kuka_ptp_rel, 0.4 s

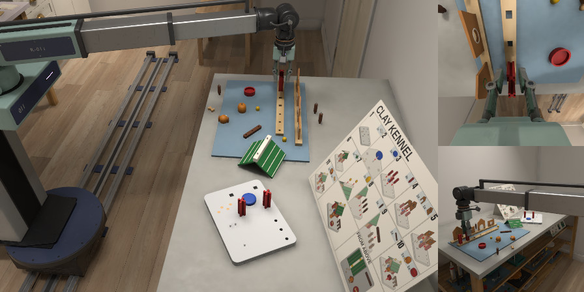R joints -14 91 258 246 0 -91 104, 986 229 72, 0 0 -100, -100 1 0, 30. Torso joints 615. Camera 936 -1012 826, -12 74 -66, 99 12 -4

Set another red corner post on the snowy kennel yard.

PTP_REL {A1 0.00, A2 -0.08, A3 0.0, A4 0.0, A5 0.00, A6 0.08, A7 0.00}
GRIP(9.6)
